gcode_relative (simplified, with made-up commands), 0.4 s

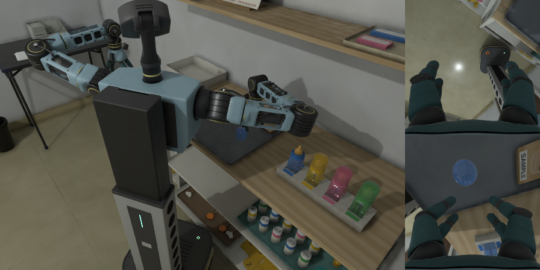R 386 -307 115, -1 0 -100, 67 -75 0, 56, tips 18 -36 131, 19 36 131, -19 36 131, -19 -36 131. L 329 341 289, 0 0 -100, 0 -100 0, 112, tips 19 66 131, 19 -66 131, -19 -66 131, -19 66 131. Base. Camera -681 -446 893, 73 27 -62, 34 -94 0

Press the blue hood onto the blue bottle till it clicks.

T1 G91 G1 X21.2 Y34.9 Z-23.1 A0.0 B0.0 C0.0 S55.8
T2 G91 G1 X0.3 Y0.4 Z-0.1
